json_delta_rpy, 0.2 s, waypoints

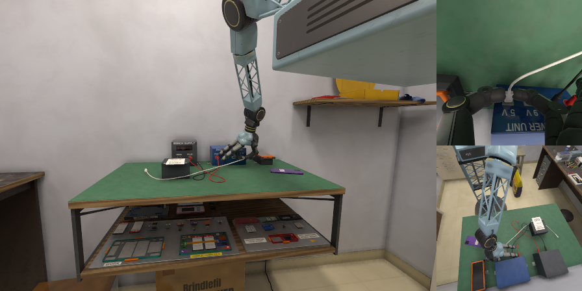R 884 -129 860, 36 2 -93, 13 99 7, 9, tips 0 -18 156, 30 126 155, 0 14 159, -30 126 156. Camera -81 423 1076, 92 -38 -12, -38 -92 1

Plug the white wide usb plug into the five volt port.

{"arm": {"position": {"x": 6.0, "y": -1.0, "z": 0.8}, "rotation": {"roll": 0.0, "pitch": 0.0, "yaw": 0.5}, "grip": 0.00, "thumb": {"thumb_x": 0.0, "thumb_y": 17.0, "thumb_z": -9.1}, "index": {"index_x": 0.0, "index_y": -0.1, "index_z": 0.6}, "middle": {"middle_x": 0.0, "middle_y": -29.6, "middle_z": -20.0}, "ring": {"ring_x": 0.0, "ring_y": 0.6, "ring_z": 0.1}}}
